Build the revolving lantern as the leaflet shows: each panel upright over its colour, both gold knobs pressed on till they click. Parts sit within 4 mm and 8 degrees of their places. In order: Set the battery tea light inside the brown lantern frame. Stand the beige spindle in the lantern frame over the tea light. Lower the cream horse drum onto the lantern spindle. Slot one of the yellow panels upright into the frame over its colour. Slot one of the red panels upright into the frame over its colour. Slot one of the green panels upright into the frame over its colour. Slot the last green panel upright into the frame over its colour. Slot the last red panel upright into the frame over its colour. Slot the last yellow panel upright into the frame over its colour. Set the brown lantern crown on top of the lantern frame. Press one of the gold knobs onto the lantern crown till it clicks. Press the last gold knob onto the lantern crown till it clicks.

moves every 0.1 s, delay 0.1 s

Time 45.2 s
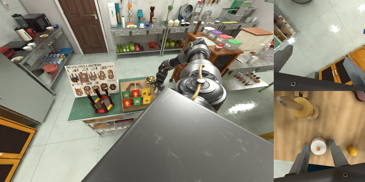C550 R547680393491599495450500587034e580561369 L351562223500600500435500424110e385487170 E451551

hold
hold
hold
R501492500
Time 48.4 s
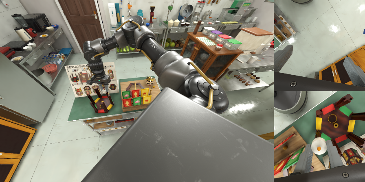C550 R437632356498599489402500518030e498539369 L351562223500600500435500424110e385487170 E451551

R465540488501490500500
R475546491501490500500
R484547496501491501500
R493541499500493501500
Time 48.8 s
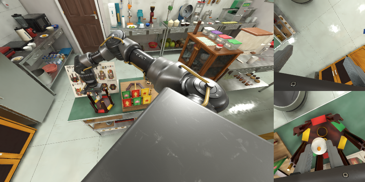C550 R424649352500599489400501503030e480549359 L351562223500600500435500424110e385487170 E451551

R499532500500496501500
R502521501
R502513501
R500505501
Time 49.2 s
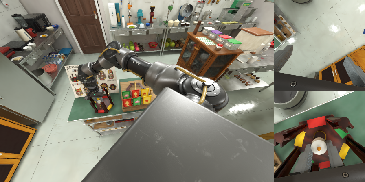C550 R422661351500599489400500498030e475559354 L351562223500600500435500424110e385487170 E451551

hold
hold
R501500500500499500500
hold
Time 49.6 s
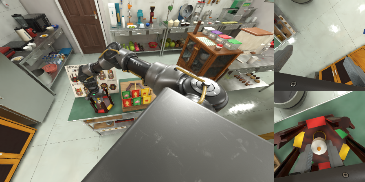C550 R422662351500599489400500498030e475560354 L351562223500600500435500424110e385487170 E451551

hold
R500507500
R500516500
R500525499
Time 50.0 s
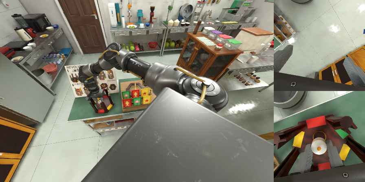C550 R422664351500599489400500497030e475560354 L351562223500600500435500424110e385487170 E451551

R500527500
R500523499
R500514500
R500506500
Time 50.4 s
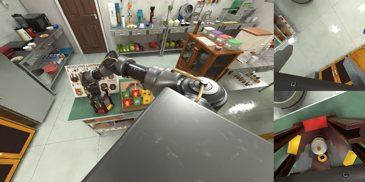C550 R423673351500599489400500497030e474568351 L351562223500600500435500424110e385487170 E451551

hold
hold
R500501500
R500502500
R500504500
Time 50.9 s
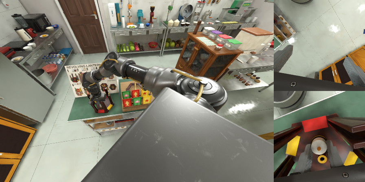C550 R422674351500599489400500497030e473569350 L351562223500600500435500424110e385487170 E451551

R500504500
R500505500
R500505500
R500504500
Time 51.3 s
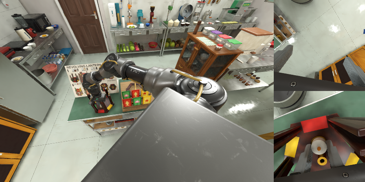C550 R422676351500599489400500497030e473571349 L351562223500600500435500424110e385487170 E451551

R500502500
hold
hold
R500500500
hold
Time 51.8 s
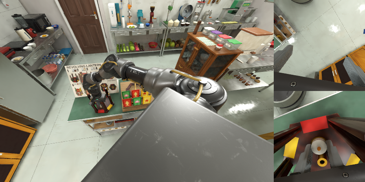C550 R422677351500599490400500497030e472571349 L351562223500600500435500424110e385487170 E451551

hold
hold
R500500500500500500512
hold
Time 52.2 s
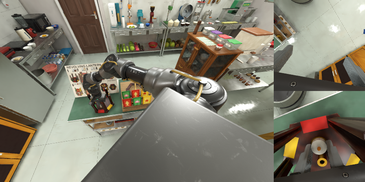C550 R422677351500599489400500497030e473571349 L351562223500600500435500424110e385487170 E451551

hold
hold
R500497500
R500491500
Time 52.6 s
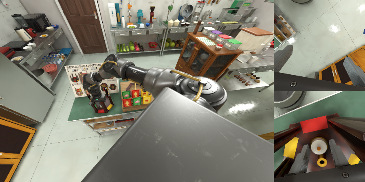C550 R422677351500599489400500497042e473571349 L351562223500600500435500424110e385487170 E451551

R500481500
R501468500
R502458501501501500500
R504451505501503500500
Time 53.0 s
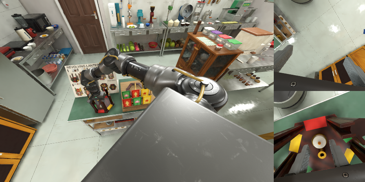C550 R423667351500599490400500497042e474565352 L351562223500600500435500424110e385487170 E451551

R507448510501505500497
R513450516500506500500
R519452522500507499500
R525456525500507499500
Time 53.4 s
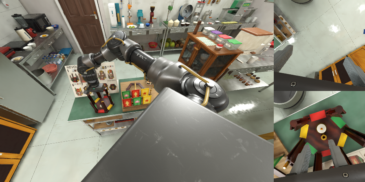C550 R426647356499600491400499505039e481550359 L351562223500600500435500424110e385487170 E451551

R528459526501506500500
R531462527501506500500
R534463526500506499500
R536466525500507499500
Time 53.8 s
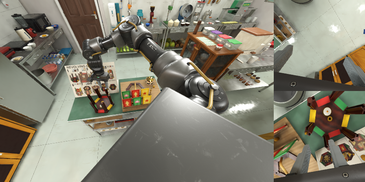C550 R438630367498600493401499514039e494538367 L351562223500600500435500424110e385487170 E451551

R538467524501507499500
R541468523501507499500
R542470521501506499500e541476506
R544472520501506499500e542476504
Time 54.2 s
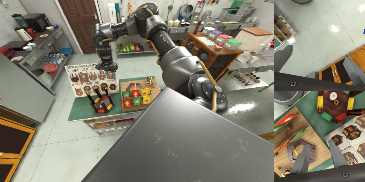C550 R454616377498600494403499523039e511529372 L351562223500600500435500424110e385487170 E451551

R546473518500506499500e544481503
R547475516500506499500e546487502
R548478515501506499500e546487499
R551479514501507499500e548485496
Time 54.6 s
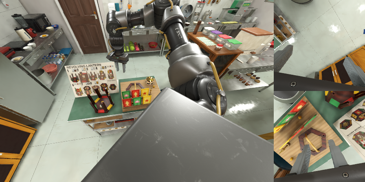C550 R473605384498600495405500532039e530521374 L351562223500600500435500424110e385487170 E451551

R552483511501507499500e549490495
R554487507501506499500e551498495
R555493505500506499500
R556499503500506499500
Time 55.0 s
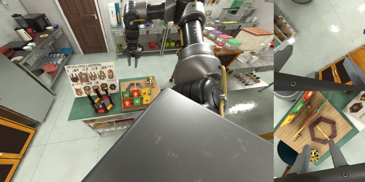C550 R495599389498600497408499540039e550518372 L351562223500600500435500424110e385487170 E451551

R554508500501506499500
R551517497501506499500
R547528495501507499500e541522490
R539537493501507499500
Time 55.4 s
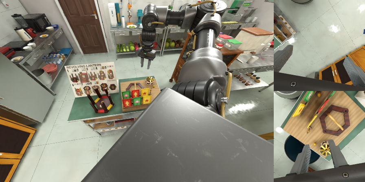C550 R517603388498600498413499549039e571526369 L351562223500600500435500424110e385487170 E451551

R530544492501506499500
R523549493500506499500e520537496
R517552495500506499500e512533498
R512552497501506499500e508526499
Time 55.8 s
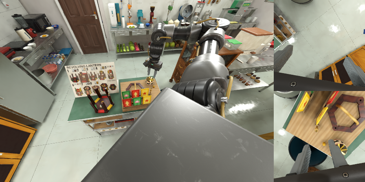C550 R529622386499600498417500556039e583539367 L351562223500600500435500424110e385487170 E451551

R508548498502506499500e502519501
R504541498501505500500e498516502 Le500502501
R502532499501504500500e496511503
R501521500e496507503
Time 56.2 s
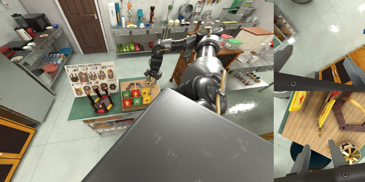C550 R532641385500600499422500563039e584547367 L351561223500600500435500424110e385487170 E451551

R500513500500501500500e498504502
R499505499500501501500
hold
R500499500
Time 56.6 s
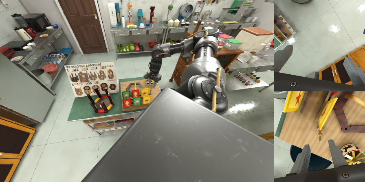C550 R532646384500600500423500564039e583549367 L351561223500600500435500424110e385487170 E451551

hold
R500503500e496495502 Le497496499
R500510501e494497503
R500517502e492503504
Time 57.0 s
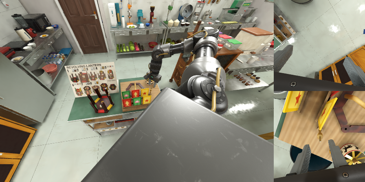C550 R532648385500600500423500564039e583550368 L351563223500600500435500424110e384488170 E451551

R500524501e493510504 Le500502500
R500526500e490511504
R501528500e489509505
R500525500e490509504
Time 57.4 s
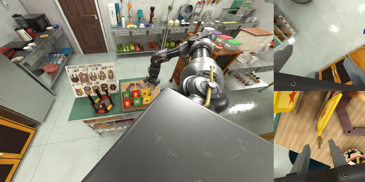C550 R532658385500600500423500564039e580553369 L351563223500600500435500424110e384488170 E451551

R499519500e493507503
R500512499e497505501
Re499504500
hold
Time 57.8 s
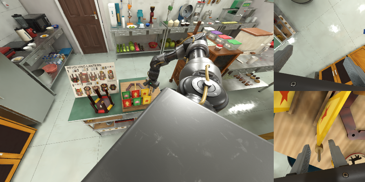C550 R532665385500600500423500564039e576555371 L351563223500600500435500424110e384488170 E451551

hold
R500500500500500500461
hold
hold
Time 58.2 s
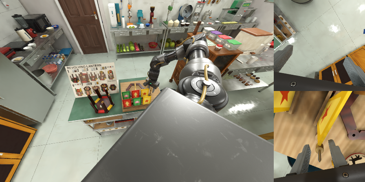C550 R532665385500600500423500564039e576556371 L351563223500600500435500424110e384488170 E451551

hold
hold
hold
hold
hold
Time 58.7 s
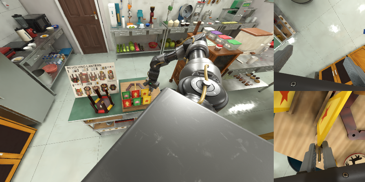C550 R532665385500600500423500564014e576556371 L351563223500600500435500424110e384488170 E451551

R500492500
R500482500
R498471501
R495463502
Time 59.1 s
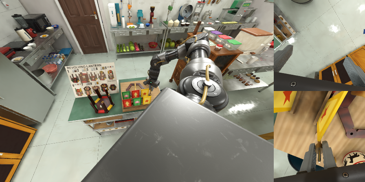C550 R532661385500600500423500564014e578555370 L351563223500600500435500424110e384488170 E451551

R485459506
R473458510
R462461512500499499500
R456465511
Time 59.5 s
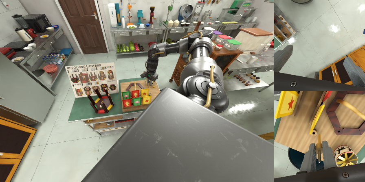C550 R524644388499600500423499564015e578551370 L351563223500600500435500424110e384488170 E451551

R453470509e458484514
R450471506e456479513
R450473504e453475510
R449475501e451474507
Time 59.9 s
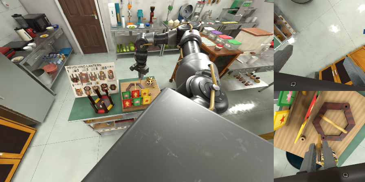C550 R505631391500600500423500564015e562544375 L351563223500600500435500424110e384488170 E451551

R449477498e451474503
R448478496
R447480493
R447482490500499501500
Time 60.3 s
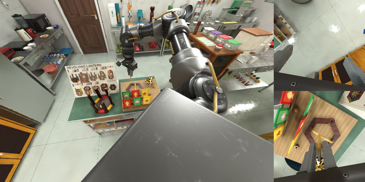C550 R483621390500600500423500564015e542533377 L351563223500600500435500424110e384488170 E451551

R448485487e449482492
R448486485
R448489483
R448493479
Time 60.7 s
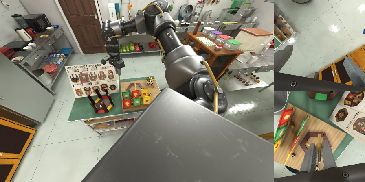C550 R462615385500600500422500563015e521527374 L351563223500600500435500424110e384488170 E451551

R449497476
R451502474500499500500
R454510472
R457518471
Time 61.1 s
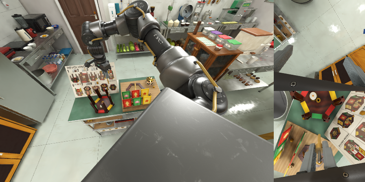C550 R441615375500600500422500562015e501527368 L351563223500600500435500424110e384488170 E451551

R463527471
R469536473
R478544478
R484549483
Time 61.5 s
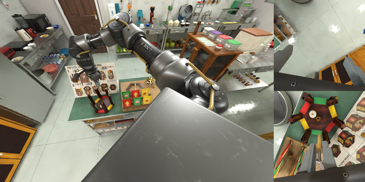C550 R426627363500600500422500562015e485535361 L351563223500600500435500424110e384488170 E451551

R491550489
R495548493
R498539497
R499530499
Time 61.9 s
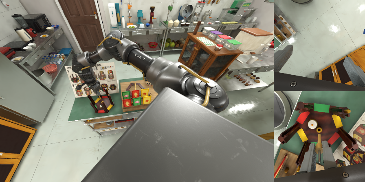C550 R422648359500600500422500562015e478549357 L351563223500600500435500424110e384488170 E451551

R500520500
R500512500500499500500
R501505500
hold
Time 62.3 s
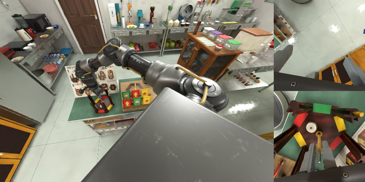C550 R422655359500600500421500562015e476555355 L351563223500600500435500424110e384488170 E451551

hold
hold
R500501500
R500503499500500501500
R500505499
